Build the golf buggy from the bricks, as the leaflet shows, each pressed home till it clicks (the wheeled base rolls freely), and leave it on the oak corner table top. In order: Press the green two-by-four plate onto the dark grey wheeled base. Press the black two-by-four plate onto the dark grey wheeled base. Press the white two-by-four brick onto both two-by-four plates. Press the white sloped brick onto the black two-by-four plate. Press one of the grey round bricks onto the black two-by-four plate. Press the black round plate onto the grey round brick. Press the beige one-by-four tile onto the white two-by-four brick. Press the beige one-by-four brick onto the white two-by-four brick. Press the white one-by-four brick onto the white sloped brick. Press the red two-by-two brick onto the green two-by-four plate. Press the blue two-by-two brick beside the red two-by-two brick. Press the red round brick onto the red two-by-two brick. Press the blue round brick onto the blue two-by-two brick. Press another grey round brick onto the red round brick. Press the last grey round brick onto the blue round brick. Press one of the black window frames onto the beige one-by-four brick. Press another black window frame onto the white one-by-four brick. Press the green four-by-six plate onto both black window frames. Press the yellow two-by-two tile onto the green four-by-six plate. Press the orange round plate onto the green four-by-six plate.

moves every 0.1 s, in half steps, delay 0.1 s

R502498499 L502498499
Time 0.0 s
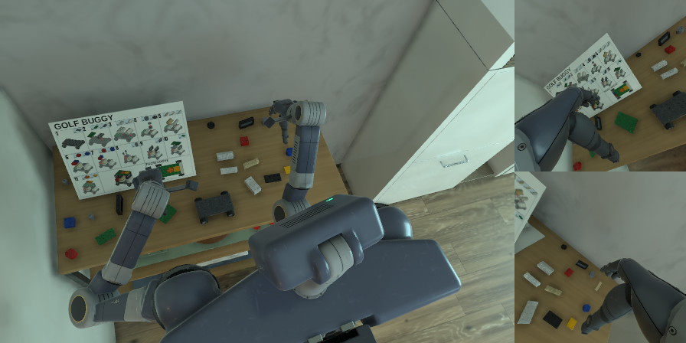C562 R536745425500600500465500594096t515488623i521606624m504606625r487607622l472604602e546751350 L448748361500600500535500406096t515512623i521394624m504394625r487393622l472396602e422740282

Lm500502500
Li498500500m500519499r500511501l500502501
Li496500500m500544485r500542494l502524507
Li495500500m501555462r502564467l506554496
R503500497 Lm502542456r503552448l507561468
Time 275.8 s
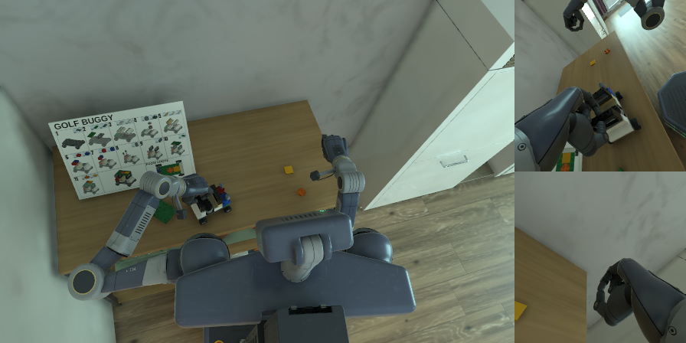C562 R582777426497587550485450585000t517540605i519552607m507544567r490542560l478540555e596813342 L473789375502600502415503447003t518466606i519441608m506455563r490458556l478458551e413758296

L502504499
L502504499
L502502499
L501502497
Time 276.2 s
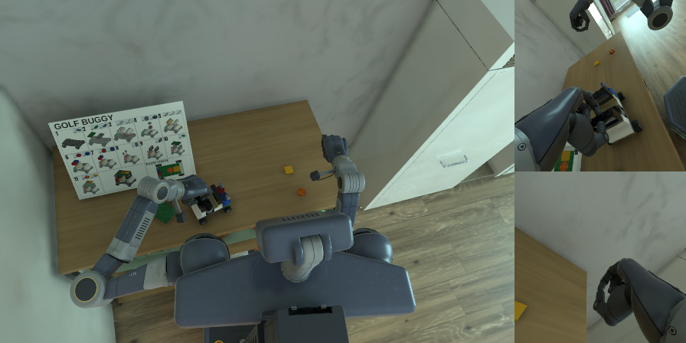C562 R582777426497587550485450585000t517540605i519552607m507544567r490542560l478540555e596813342 L474790375504600504417506445003t518466606i519441608m506455563r490458556l478458551e413759295

L501504497
hold
hold
Rt500502500i500498500 L502506499t502492497i501510494r500499500
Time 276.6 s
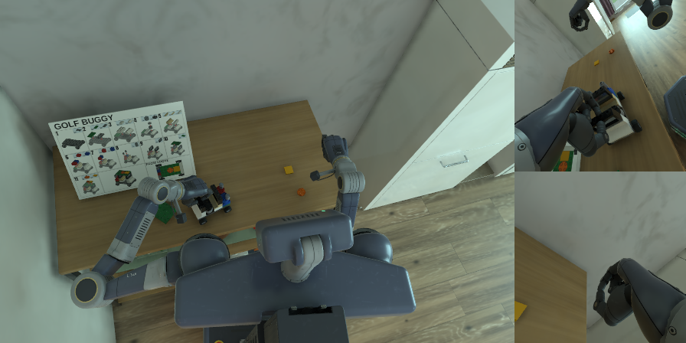C562 R582777426497586550485450585000t517540605i519552607m507544567r490542560l478540555e596813342 L474791375504600504417506445003t518466606i519441608m506455563r490458556l478458551e414759294

L502508499t503486493i503515490m500500501l501500501
L501510497t503485493i503516490
L499514498t503484493m500499500
Ri501498498 L499514498
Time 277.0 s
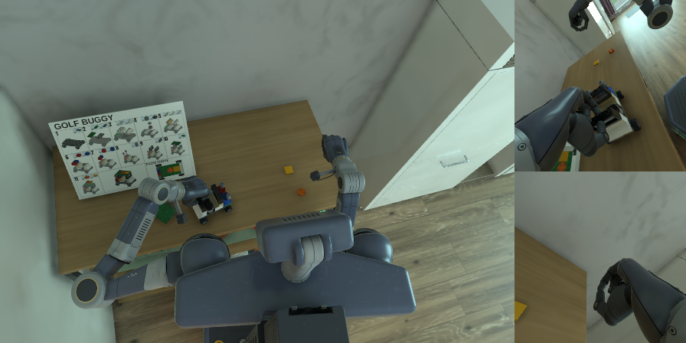C562 R582777426497586550485450585000t517540606i519551608m507544567r490542560l478540555e596813342 L474792375505600504417506445002t518466605i519442606m506455563r490457556l478458551e414760294

L499514498i503515493l500500499
hold
Ri500498499
L499506498
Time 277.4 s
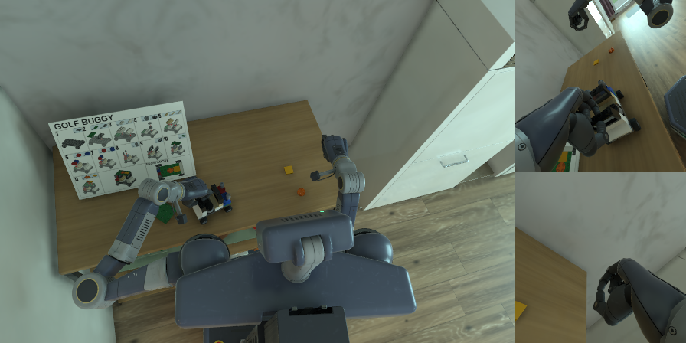C562 R582777426497586550485450585000t517540606i520551607m507544567r490542560l478540555e596813342 L474792375505600505417506445002t518466605i519442605m506455563r490457556l478458551e414761294

L499502498
hold
hold
L501506497496500506500
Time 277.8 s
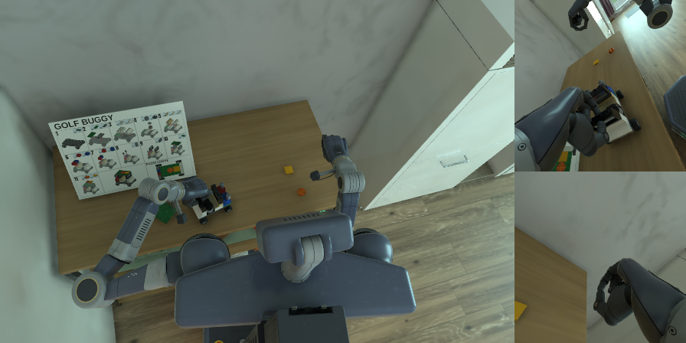C562 R582777426497587550485450585000t517540606i519551608m507544567r490542560l478540555e596813342 L474792375504600504417506445003t518466605i519442606m506455563r490457556l478458551e414760294

L501508497494500511500
L502510499
L499512498
L499514496e501500497
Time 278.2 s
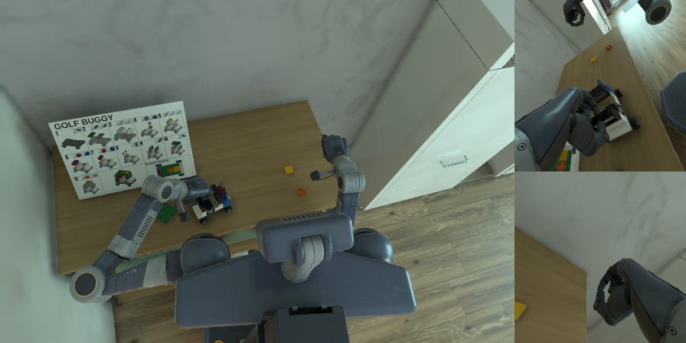C562 R582777426497586550485450585000t517540606i519551608m507544567r490542560l478540555e596813342 L474792375500600502417501445003t518466605i519442606m506455563r490457556l478458551e413758297

Rt501501499 L499516496
Ri501499499
L499512498t502484492
L499508496
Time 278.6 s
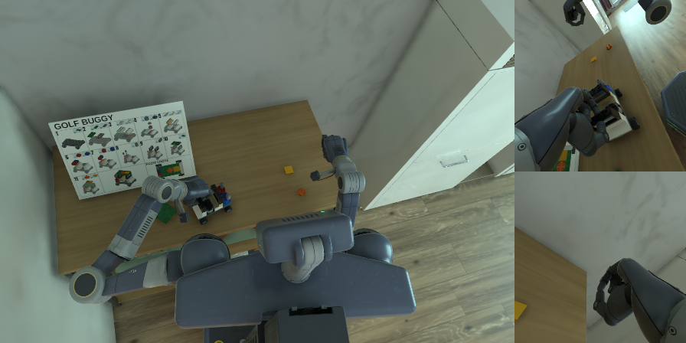C562 R582777426497586550486450585000t518540606i520551607m507544567r490542560l478540555e596813342 L474793375500600502417501445002t518466605i519442605m506455563r490457556l478458551e413757297

L499502496
hold
Ri500498499
hold
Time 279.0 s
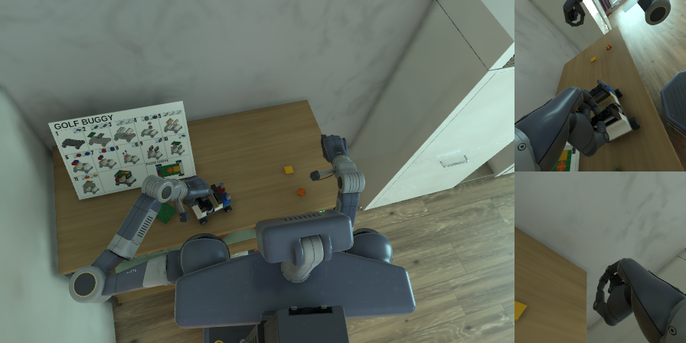C562 R582777426497586550485450585000t518540606i520551607m507544567r490542560l478540555e596813342 L474792375500600502417501445003t518466605i519442606m506455563r490457556l478458551e412757297

hold
L499502498t501491496i502508497
L499500498t501500500i500501500
Lt500502500i500499500
L501500497t500503500i499498500
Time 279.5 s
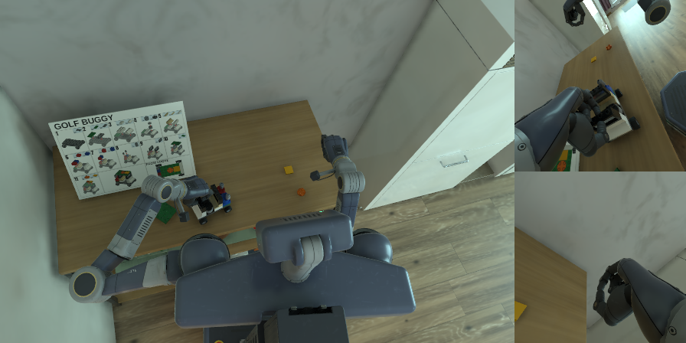C562 R582777426497586550485450585000t518540606i520551607m507544567r490542560l478540555e596813342 L474792375500600501417501445004t519467606i519441606m506455563r490457556l478458551e412757297

L501498497t499504501i499497500
L501496497t499508500i499492500m500501503r500501502l500501501
L501494497t498515501i498483500m500501506r500500504l501502505
L502492499t497515504i497482505r500502506l500501504
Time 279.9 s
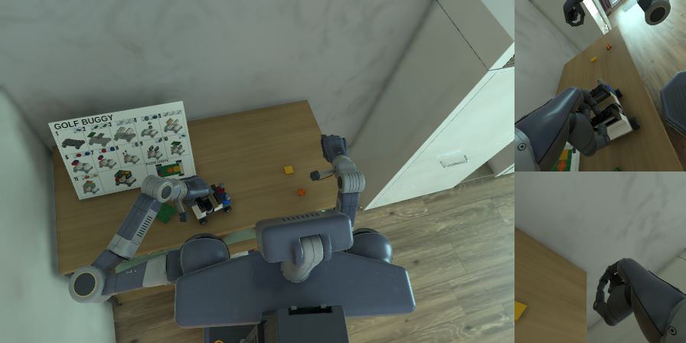C562 R582777426497587550485450585000t518540606i520551607m507544567r490542560l478540555e596813342 L474792375500600501417500445013t517474606i518435606m506455564r490458557l478459551e412757297

L502486499t498511504m500500506r500501503l501502504
L501476497m500501505r500500502l500501504
L499464496507500502500m500501505r500500502l501501504
L497450497518500502500e502488478
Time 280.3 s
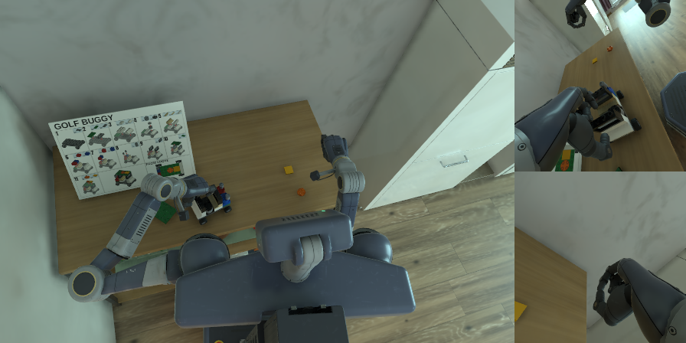C562 R582777426497587550485450585000t518540606i520551607m507544567r490542560l478540555e596813342 L473787375500600502417501445034t515487610i515419611m506456572r490458562l478461557e412755297

L487430494530496501500r500500502e510496455
L474414493539490500500r500500502l500500501e518530443
L448418493542482498500e534582450
L423438496543476496500r500501501e552620462
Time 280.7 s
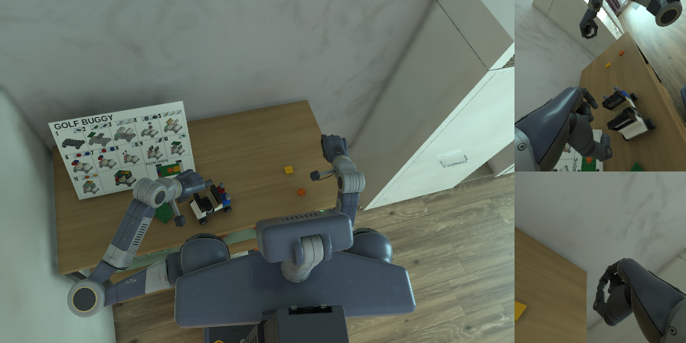C562 R582777426497586550485450585000t518540606i520551607m507544567r490542560l478540555e596813342 L469771375498596527420514442034t515487610i515419611m506457574r490459565l479461559e417762286

L408482500533472491500r500501501e568640482
L404526501519470488500e582642506
L417564503502474488500e583626532
L435588504486480491500e574600552
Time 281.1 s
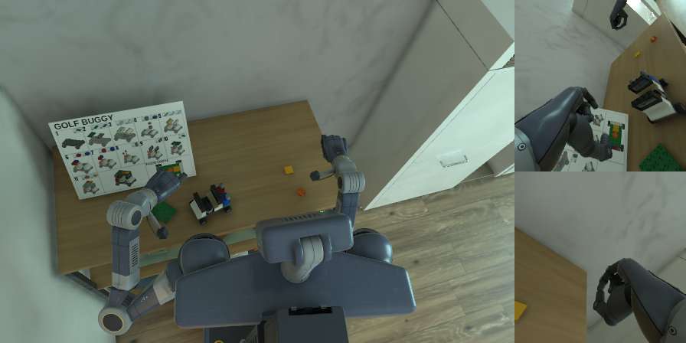C562 R582777426497587550485450585000t518540606i520551607m507544567r490542560l478540555e596813342 L448770376497589546435533431034t515487610i515419611m506457574r490460566l478461559e433792286

L453602506471484492500e555572564
L468608506458488493500e533542556
L481604505453492495500
L489596504456496498500
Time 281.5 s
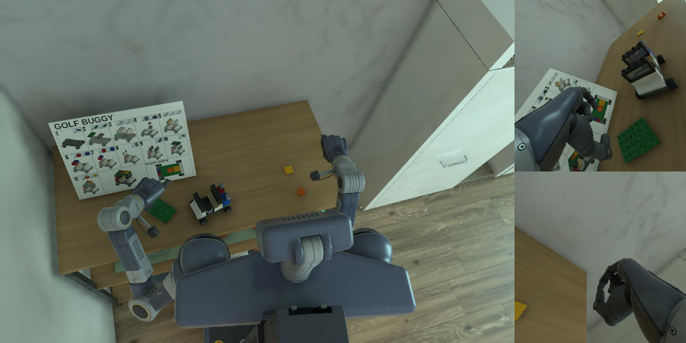C562 R582777426497587550485450585000t518540606i520551607m507544567r490542560l478540555e596813342 L439793376499597523445519419034t515487610i515419611m506457574r490460566l478461560e442802297

L495576504466498501500
L501554502477500501500
L502526499489500500500
L502506499
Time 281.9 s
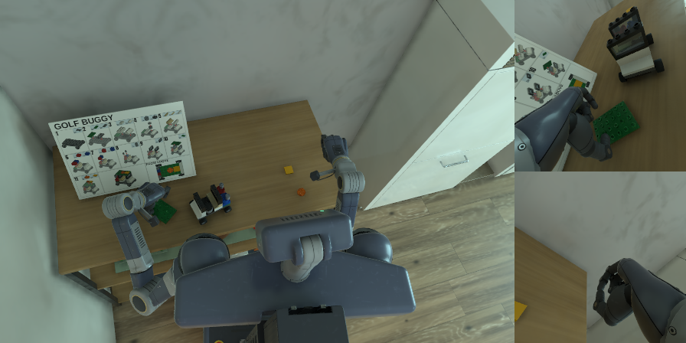C562 R582777426497587550485450585000t518540606i520551607m507544567r490542560l478540555e596813342 L437808376500600500446500416034t515487610i515419611m506457574r490460566l478461560e441803299

hold
hold
hold
L504504494500498500500
L505508490
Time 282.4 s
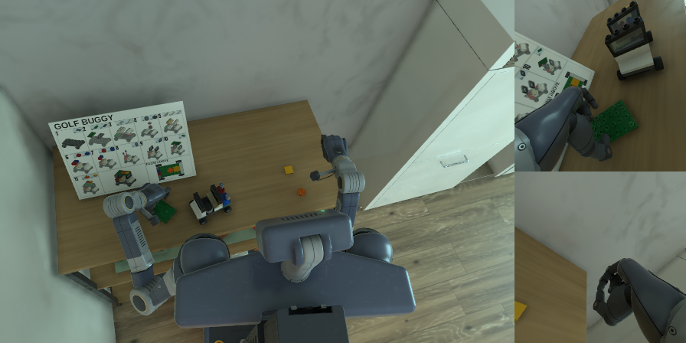C562 R582777426497587550485450585000t518540606i520551607m507544567r490542560l478540555e596813342 L438809376500600500447500415034t515487610i515419611m506457574r490460566l478461560e442803299

L503512492
L504518494
L503518497
L501516497
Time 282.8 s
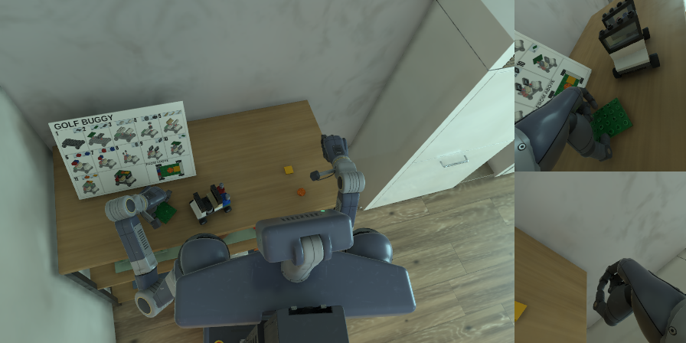C562 R582777426497587550485450585000t518540606i520551607m507544567r490542560l478540555e596813342 L438813375500600500447500415034t515487610i515419611m506457574r490460566l478461560e446805298

hold
L501504497
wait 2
L502502499t501496497
hold
